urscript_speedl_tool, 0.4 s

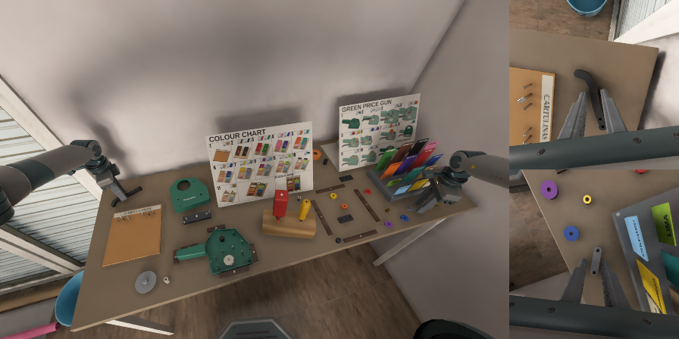R 661 735 441, 1 100 0, 23 0 97, 27. L -563 747 506, 0 100 -1, -52 1 85, 26. Base. Camera 769, 0 76 65, 100 0 0

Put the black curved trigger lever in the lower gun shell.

speedl(in_tool([0.000, 0.000, 0.000, 0.00, 0.00, 0.00]), a=5) # right
rq_move(201) # right
speedl(in_tool([0.000, 0.000, 0.007, 0.00, 0.00, 0.00]), a=5) # left
rq_move(204) # left
set_base([0.000, 0.000, 0.000])
